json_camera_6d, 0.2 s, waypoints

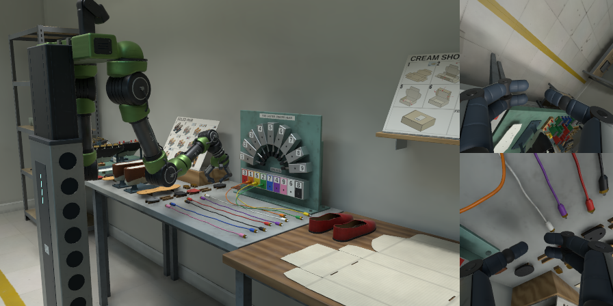R -65 142 2051, -15 93 35, -97 -7 -23, 22, tips 0 -21 130, 12 19 131, -12 19 131. L -912 40 2315, -39 83 40, -84 -50 21, 23, tips 0 20 130, 12 -19 130, -12 -19 130. Base. Camera 564, -1 -99 -17
{"right": {"position": [-0.065, 0.142, 2.051], "rotation": [0.186, 0.372, -0.909, -0.971, -0.071, -0.227], "gripper": 0.022, "thumb": [0.000, -0.021, 0.130], "index": [0.012, 0.019, 0.131], "middle": [-0.012, 0.019, 0.131]}, "left": {"position": [-0.912, 0.040, 2.315], "rotation": [-0.373, 0.258, -0.891, -0.842, -0.497, 0.208], "gripper": 0.023, "thumb": [0.000, 0.020, 0.130], "index": [0.012, -0.019, 0.130], "middle": [-0.012, -0.019, 0.130]}, "base": [0.000, 0.000, 0.000]}

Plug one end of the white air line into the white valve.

{"right": {"position": [-0.105, 0.163, 2.059], "rotation": [0.449, 0.413, -0.792, -0.857, -0.050, -0.513], "gripper": 0.023, "thumb": [0.000, -0.021, 0.130], "index": [0.012, 0.019, 0.131], "middle": [-0.012, 0.020, 0.130]}, "left": {"position": [-0.912, 0.040, 2.315], "rotation": [-0.367, 0.259, -0.893, -0.849, -0.485, 0.208], "gripper": 0.023, "thumb": [0.000, 0.021, 0.130], "index": [0.012, -0.020, 0.130], "middle": [-0.012, -0.020, 0.130]}, "base": [0.000, 0.000, 0.000]}
